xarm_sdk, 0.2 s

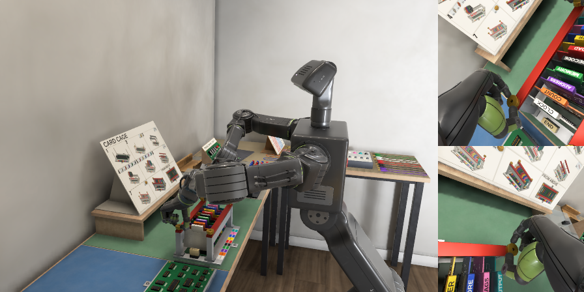R 445 -53 106, 0 1 -100, 90 -44 -1, 9, tips 17 30 107, 18 64 108, 6 44 67, -10 40 60, -21 40 54. L 444 203 106, 1 0 -100, -90 44 -1, 9, tips 18 -30 107, 18 -64 108, 6 -44 68, -10 -40 60, -21 -39 54. Base. Camera -8 1269 702, 27 -93 -26, -96 -29 2
right.set_servo_cartesian([444.5, -52.8, 106.4, -179.5, -0.5, 63.9])
right.set_gripper_position(83)
right.move_thumb(16.7, 29.6, 107.2)
right.move_index(18.2, 64.4, 108.3)
right.move_middle(6.5, 43.5, 67.1)
right.move_ring(-9.6, 39.8, 59.8)
right.move_little(-21.2, 40.3, 54.3)
left.set_servo_cartesian([444.2, 202.6, 106.2, -179.7, 0.3, -116.0])
left.set_gripper_position(79)
left.move_thumb(18.5, -30.2, 106.5)
left.move_index(17.6, -64.2, 108.3)
left.move_middle(6.2, -43.9, 67.6)
left.move_ring(-9.7, -39.9, 60.2)
left.move_little(-21.0, -39.3, 54.2)
base.move(0.0, 0.0, 0.0)

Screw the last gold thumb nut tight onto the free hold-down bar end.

right.set_servo_cartesian([444.1, -54.3, 105.3, -179.6, 0.1, 53.4])
right.set_gripper_position(0)
right.move_thumb(21.0, 54.3, 92.5)
right.move_index(22.9, 40.5, 92.7)
right.move_middle(6.5, 43.5, 64.8)
right.move_ring(-9.6, 40.8, 57.5)
right.move_little(-21.2, 41.1, 52.9)
left.set_servo_cartesian([443.9, 201.2, 104.9, -179.7, 0.1, -126.5])
left.set_gripper_position(0)
left.move_thumb(19.5, -53.5, 93.1)
left.move_index(22.6, -40.0, 91.9)
left.move_middle(6.2, -43.9, 64.6)
left.move_ring(-9.7, -40.9, 57.2)
left.move_little(-21.0, -40.3, 52.2)
base.move(0.0, 0.1, 0.0)
